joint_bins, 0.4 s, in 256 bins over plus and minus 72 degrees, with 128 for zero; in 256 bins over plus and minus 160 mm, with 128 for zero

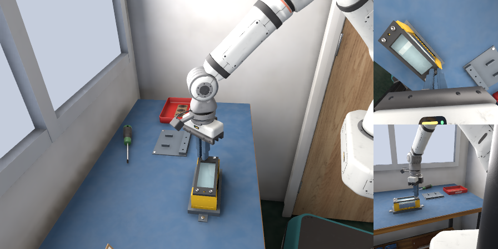R joints -31 40 96 0 44 -39, 547 291 882, -1 -1 -100, 94 -34 0, 7. Torso joints 493. Camera 318 852 1371, 38 -76 -54, -90 -43 -3

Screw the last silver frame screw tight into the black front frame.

128 128 128 128 128 220 1 128
